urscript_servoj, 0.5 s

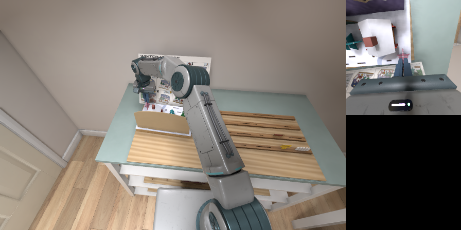R joints -18 62 27 58 -26 65 49, 645 336 899, 0 0 -100, 11 99 0, 2. Torso joints 536. Base. Camera 0 154 1543, 64 3 -77, 5 -100 0
servoj([-0.3079, 1.0759, 0.4716, 1.0152, -0.4591, 1.1401, 0.8583])
rq_move(250)
set_torso([0.536])
set_base([0.000, 0.000, 0.0000])

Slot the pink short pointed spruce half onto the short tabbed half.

servoj([-0.3037, 1.0768, 0.4743, 1.0189, -0.4560, 1.1322, 0.8557])
rq_move(215)
set_base([0.000, 0.000, -0.0001])
